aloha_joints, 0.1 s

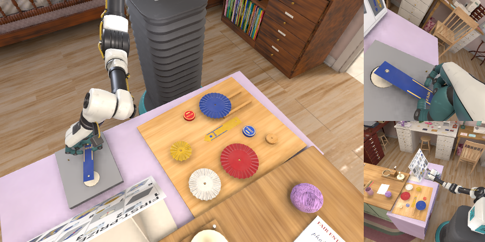R joints 41 26 56 -16 -93 89, 503 -570 35, 5 -1 -100, -26 -96 -1, 16, tips 17 25 107, 18 67 108, 6 45 63, -10 42 56, -22 42 51. Torso joints 336. Base. Camera 937 -443 693, -49 26 -84, 49 87 -2
[0.710, 0.456, 0.970, -0.286, -1.623, 1.547, 0.17, 0.017, 0.025, 0.107, 0.018, 0.067, 0.108, 0.006, 0.045, 0.063, -0.010, 0.042, 0.056, -0.022, 0.042, 0.051, 0.336, 0.000, 0.000, 0.000]

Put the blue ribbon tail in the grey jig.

[0.709, 0.456, 0.961, -0.286, -1.614, 1.550, 0.01, 0.018, 0.034, 0.104, 0.019, 0.056, 0.103, 0.006, 0.044, 0.064, -0.010, 0.042, 0.056, -0.022, 0.041, 0.052, 0.336, 0.000, 0.000, -0.001]
